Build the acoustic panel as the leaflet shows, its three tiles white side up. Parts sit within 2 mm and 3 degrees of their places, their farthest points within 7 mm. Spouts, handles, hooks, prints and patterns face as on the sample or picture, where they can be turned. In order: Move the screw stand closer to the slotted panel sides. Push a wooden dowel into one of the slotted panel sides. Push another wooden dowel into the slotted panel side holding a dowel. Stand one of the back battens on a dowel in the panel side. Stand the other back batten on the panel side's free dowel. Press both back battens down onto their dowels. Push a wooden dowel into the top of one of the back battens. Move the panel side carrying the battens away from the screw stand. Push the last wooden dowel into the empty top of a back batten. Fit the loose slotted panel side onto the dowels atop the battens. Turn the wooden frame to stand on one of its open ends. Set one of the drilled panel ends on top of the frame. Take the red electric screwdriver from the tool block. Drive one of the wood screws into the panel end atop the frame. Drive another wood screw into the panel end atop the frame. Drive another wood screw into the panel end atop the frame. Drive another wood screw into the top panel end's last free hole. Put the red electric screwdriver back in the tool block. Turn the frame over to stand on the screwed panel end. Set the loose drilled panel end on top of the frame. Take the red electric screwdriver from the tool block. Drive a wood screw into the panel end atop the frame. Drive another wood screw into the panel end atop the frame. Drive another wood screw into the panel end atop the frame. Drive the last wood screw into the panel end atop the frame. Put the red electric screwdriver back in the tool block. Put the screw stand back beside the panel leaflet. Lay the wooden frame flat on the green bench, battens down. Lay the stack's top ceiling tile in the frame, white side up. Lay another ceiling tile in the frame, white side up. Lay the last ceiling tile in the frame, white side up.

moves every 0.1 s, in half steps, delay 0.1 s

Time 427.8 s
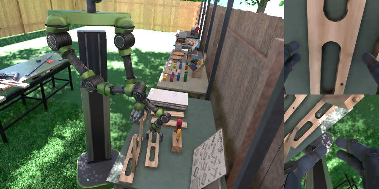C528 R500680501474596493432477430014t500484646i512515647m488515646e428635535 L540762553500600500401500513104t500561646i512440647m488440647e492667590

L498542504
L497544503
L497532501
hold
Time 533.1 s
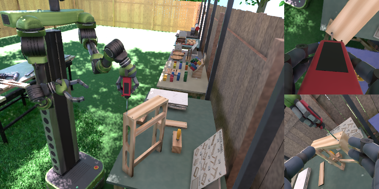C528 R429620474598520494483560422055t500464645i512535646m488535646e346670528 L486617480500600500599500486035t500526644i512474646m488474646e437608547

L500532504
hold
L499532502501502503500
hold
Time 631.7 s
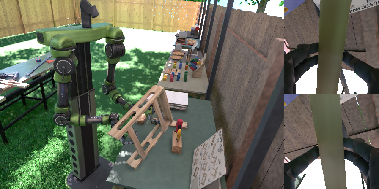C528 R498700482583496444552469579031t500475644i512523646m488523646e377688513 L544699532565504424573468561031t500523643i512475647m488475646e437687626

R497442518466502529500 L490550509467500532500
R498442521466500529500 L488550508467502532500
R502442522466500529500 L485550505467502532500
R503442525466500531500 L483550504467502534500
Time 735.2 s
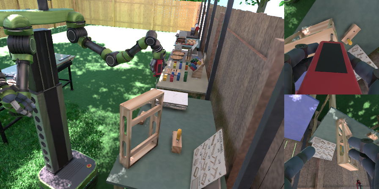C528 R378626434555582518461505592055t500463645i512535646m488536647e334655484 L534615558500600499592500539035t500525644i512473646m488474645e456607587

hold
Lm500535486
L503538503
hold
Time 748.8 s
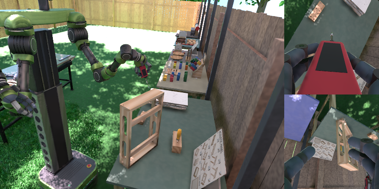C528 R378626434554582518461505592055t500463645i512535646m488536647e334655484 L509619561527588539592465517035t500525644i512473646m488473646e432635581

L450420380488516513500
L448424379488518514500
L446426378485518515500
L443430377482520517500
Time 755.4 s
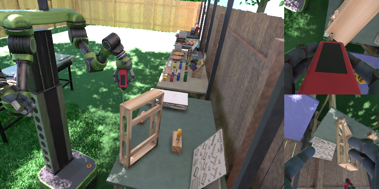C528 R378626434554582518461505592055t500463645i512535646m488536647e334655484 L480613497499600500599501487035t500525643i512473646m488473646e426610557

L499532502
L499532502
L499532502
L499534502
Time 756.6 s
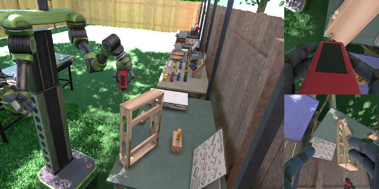C528 R378626434554582518461505592055t500463645i512535646m488536647e334655484 L480614497499600500599501487035t500525643i512473646m488474646e426610558

L499534502
L499534502
L499536502
hold
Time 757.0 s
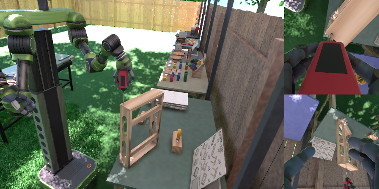C528 R378626434554582518461505592055t500463645i512535646m488536647e334655484 L480614497499600500599501487035t500525643i512473646m488474646e426610558

hold
L499536502
hold
L499536502
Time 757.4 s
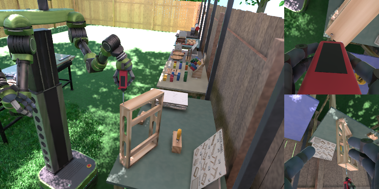C528 R378626434554582518461505592055t500463645i512535646m488536647e334655484 L480615497500600500599500487035t500525643i512473646m488474645e426611558

hold
L499536502
L499536502
L499538502
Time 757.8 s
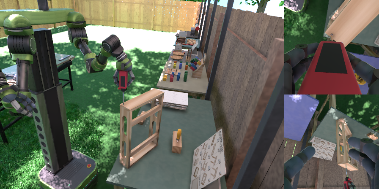C528 R378626434554582518461505592055t500463645i512535646m488536647e334655484 L480615497500600500599500487035t500525643i512473646m488474645e426611558

hold
hold
L501538503
hold
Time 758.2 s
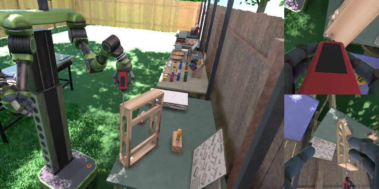C528 R378626434554582518461505592055t500463645i512535646m488536647e334655484 L480615497500600500599500487035t500525643i512473646m488474645e426611558

L499538502
L499538502
L499538502
L499540502
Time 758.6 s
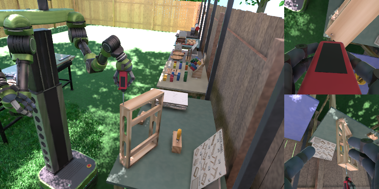C528 R378626434554582518461505592055t500463645i512535646m488536647e334655484 L480616497500600500599500488035t500525643i512473646m488474645e426611558

hold
hold
L499540502m500535486
hold
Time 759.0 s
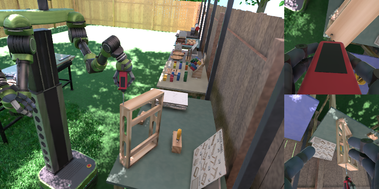C528 R378626434554582518461505592055t500463645i512535646m488536647e334655484 L480616497500600500599500488035t500525643i512473646m488474645e426612558

L500540500
L500540500
L500542500
hold
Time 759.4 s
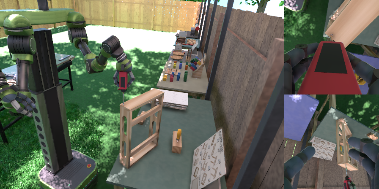C528 R378626434554582518461505592055t500463645i512535646m488536647e334655484 L480616497500600500599500488035t500525643i512473646m488474645e426612558

hold
hold
L501540503
hold
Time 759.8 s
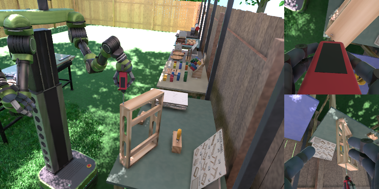C528 R378626434555582518461505592055t500463645i512535646m488536647e334655484 L480617497500600500599500488035t500525643i512473646m488474645e426612558

hold
hold
hold
L499538502
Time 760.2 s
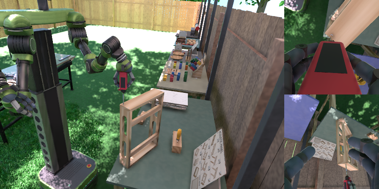C528 R378626434554582518461505592055t500463645i512535646m488536647e334655484 L480617497500600500599500488035t500525643i512473646m488474645e426612558

hold
L499538502
hold
L499538502
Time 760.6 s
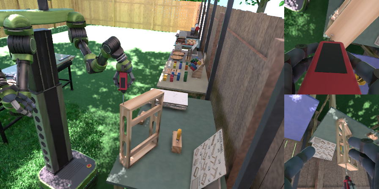C528 R378626434554582518461505592055t500463645i512535646m488536647e334655484 L480617497500600500599500488035t500525643i512473646m488474645e426612558

L499538502
L499538502
hold
L499540502
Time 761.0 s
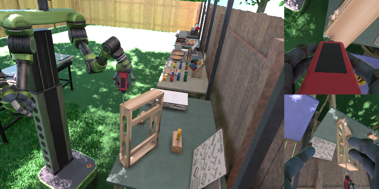C528 R378626434554582518461505592055t500463645i512535646m488536647e334655484 L480617497500600499599500488035t500525643i512473646m488474645e426612558

hold
hold
L500542500
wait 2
L499538502
L499520502
L499498502
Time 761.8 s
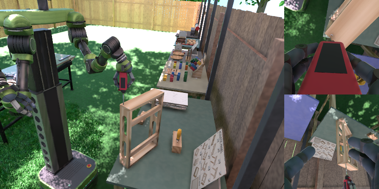C528 R378626434555582518461505592055t500463645i512535646m488536647e334655484 L480617497500600500599500488035t500525643i512473646m488474645e426612558

L500474500
L499448502
L497428512500504500500
L497418527500500496500
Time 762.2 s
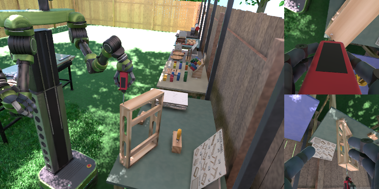C528 R379627433554582518461505592055t500463645i512535646m488536647e334655484 L481613497498600501599502487035t500525644i512473646m488473646e426609557

L501446561501492487500
L509480594504486480500
L518514620507480477500
L522534635507478477500
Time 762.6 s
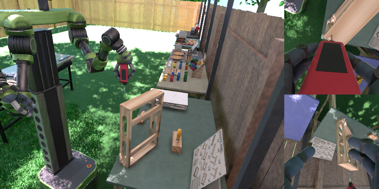C528 R378626434554582518461505592055t500463645i512535646m488536647e334655484 L482607507506600502599494492035t500525644i512473646m488473646e426613559

L525546640507476477500
L523552644507476479500
L521556643508478480500
L521560643508478482500
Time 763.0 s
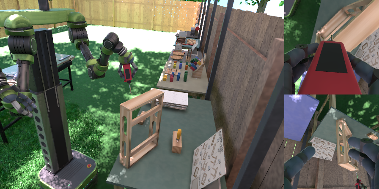C528 R379626434554582518461505592055t500463645i512535646m488536647e334655484 L486615528517598506598483503035t500525644i512473646m488473646e425628569

L522562641507478483500
L525566640504478484500
L525568638503478488500
L528570637503480488500
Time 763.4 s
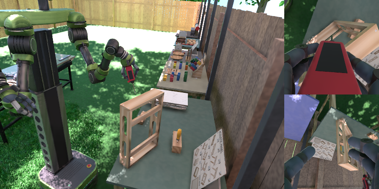C528 R378626434554582518461505592055t500463645i512535646m488536647e334655484 L491626551525596512595474515035t500525644i512473646m488473646e423642581

L526572636504480491500
L525572634503480493500
L526574632500480494500
L526576630500480494500
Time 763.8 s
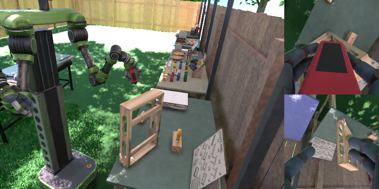C528 R378626434554582518461505592055t500463645i512535646m488536647e334655484 L494636568527595515593470523035t500525644i512473646m488473646e420652594

L526578630500482496500
L526580630499482497500
L527582628498484499500
L528584626496484500500
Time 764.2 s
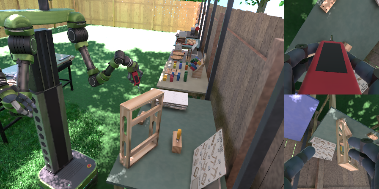C528 R378626434554582518461505592055t500463645i512535646m488536647e334655484 L499648587527595517589468532035t500525644i512473646m488473646e415659607

L529586624496484500500
L528588622495484502500
L528590620494484504500
L528590620494484504500
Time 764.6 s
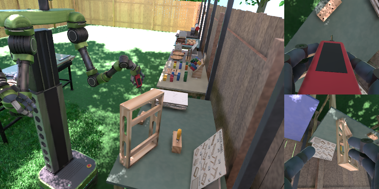C528 R378626434554582518461505592055t500463645i512535646m488536647e334655484 L504661606525595517587470540035t500525644i512473646m488473646e410663617

L529592618493486506500
L528594615492486508500
L529596614492486510500
L530600612490488509500
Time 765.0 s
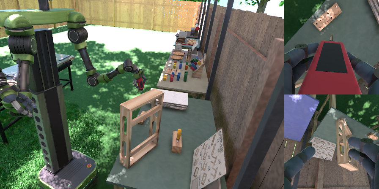C528 R378626434554582518461505592055t500463645i512535646m488536647e334655484 L508676623520597515585476547035t500525644i512473646m488473646e407665624

L530602610489488511500
L529604607488488513500
L528606605488488514500
L530610601488490514500
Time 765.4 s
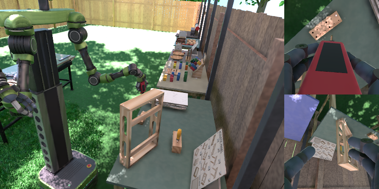C528 R378626434554582518461505592055t500463645i512535646m488536647e334655484 L513692639512599510583484554035t500525644i512473646m488473646e409665629

L528614596487492516500
L527616591487492516500
L524616579487492516500
L521610565488494514500
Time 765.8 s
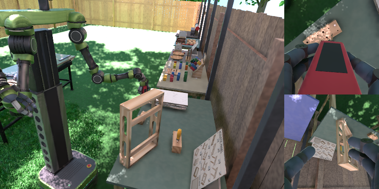C528 R378626434554582518461505592055t500463645i512535646m488536647e334655484 L517710653503600503581495558035t500525644i512473646m488473646e415662634

L514594545490496509500
L506572526
L502544512
L498522504500500500500
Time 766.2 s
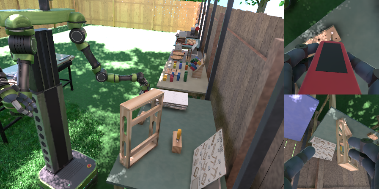C528 R379626434554582518461505592055t500463645i512535646m488536647e334655484 L519723658499600499580502560035t500525644i512473646m488473646e420660637

hold
hold
hold
hold
hold
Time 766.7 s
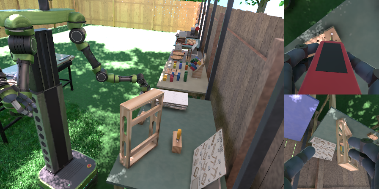C528 R378626434554582518461505592055t500463645i512535646m488536647e334655484 L519725658499600499580501560035t500525644i512473646m488473646e420660637

hold
L497496497
hold
hold
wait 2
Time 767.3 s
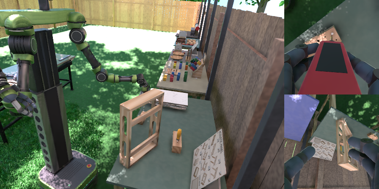C528 R378626434554582518461505592055t500463645i512535646m488536647e334655484 L519725657499600499580501560035t500525644i512473646m488473646e420660636

L498506504
L498514506
L498520506
L498520504
L499516502
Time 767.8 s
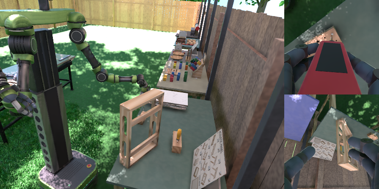C528 R378626434554582518461505592055t500463645i512535646m488536647e334655484 L519727658499600499580502560035t500525644i512473646m488473646e420660637

L497514501
hold
L496506500
hold
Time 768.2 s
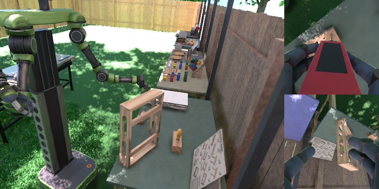C528 R378626434554582518461505592055t500463645i512535646m488536647e334655484 L519729658499600499580501560035t500525644i512473646m488473646e421659637

hold
L497502501
L497498501
hold
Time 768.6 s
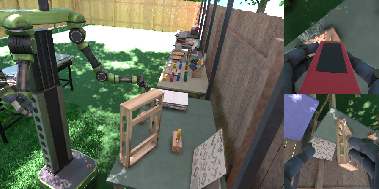C528 R378626434554582518461505592055t500463645i512535646m488536647e334655484 L519729658499600499580501560035t500525644i512473646m488473646e421659637

hold
hold
hold
L497480501
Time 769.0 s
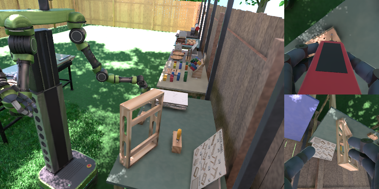C528 R378626434554582518461505592055t500463645i512535646m488536647e334655484 L519729658499600499580501560035t500525644i512473646m488473646e421660637

L499460502
L499438502
L500426500
L501418492
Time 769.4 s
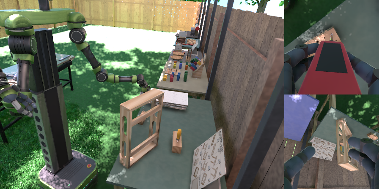C528 R379626434554582518461505592055t500463645i512535646m488536647e334655484 L519722658499600499580501560035t500525644i512473646m488473646e420660637

L506412481502500501500
L513400462504502500500
L520388446505502498500
L526380431507504499500
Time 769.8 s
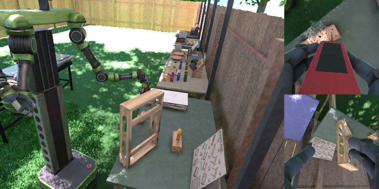C528 R378626434554582518461505592055t500463645i512535646m488536647e334655484 L520711655499600500580501560035t500525644i512473646m488473646e421659635

L528376423507504499500
L527376418507506499500
L526374416505506498500
L525376413505508498500
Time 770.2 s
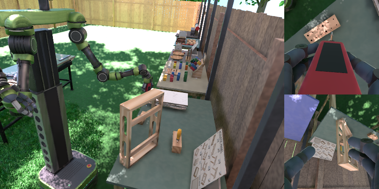C528 R379626434554582518461505592055t500463645i512535646m488536647e334655484 L525693644500600504582497558035t500525644i512473646m488473646e427656631

L525376413505508498500
L526378411504510500500
L524380410503510499500
L525380409503510499500
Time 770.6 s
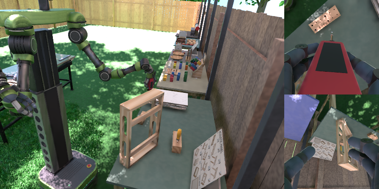C528 R378626434554582518461505592055t500463645i512535646m488536647e334655484 L530672629501600507585495553035t500525644i512473646m488473646e435651625

L524380406503510499500
L522380405503510499500
L522382405502512501500
L521384403500512500500
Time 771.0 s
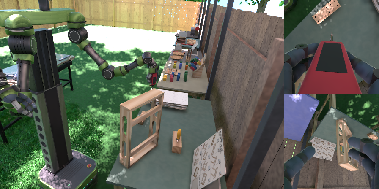C528 R378626434554582518461505592055t500463645i512535646m488536647e334655484 L533657616502600509587494549035t500525644i512473646m488473646e443643617

L521384403500514500500
L519386402500514500500m500536485
L517386401498516499500
L516388398497516501500
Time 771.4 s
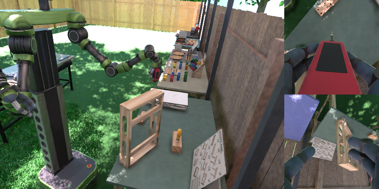C528 R378626434554582518461505592055t500463645i512535646m488536647e334655484 L537640601503600509590494543035t500525644i512473646m488473646e451632609

L517388397497516501500
L515390396497516503500
L516390394495518502500
L512392392495520502500
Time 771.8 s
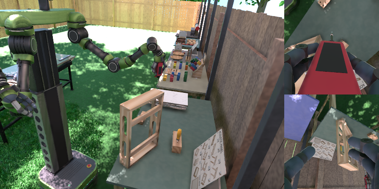C528 R378626434554582518461505592055t500463645i512535646m488536647e334655484 L540622583502600507594496534035t500525644i512473646m488473646e457617600

L512394392495520502500
L509398389494522504500
L510404387492522503500
L507414388490524504500
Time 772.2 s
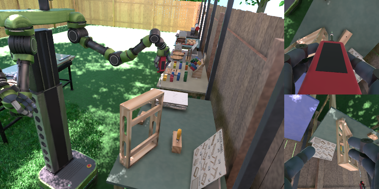C528 R378626434554582518461505592055t500463645i512535646m488536647e334655484 L542609568501600505597498525035t500525644i512473646m488473646e460600591

L505430394490522504500
L501462418492518503500
L499494445495512502500
hold
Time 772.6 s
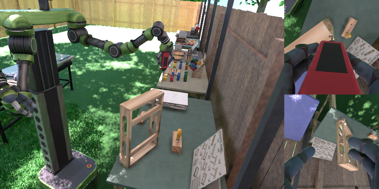C528 R378626434554582518461505592055t500463645i512535646m488536647e334655484 L543600552499600501599501514035t500525644i512473646m488473646e460586586

L497510492
hold
hold
hold
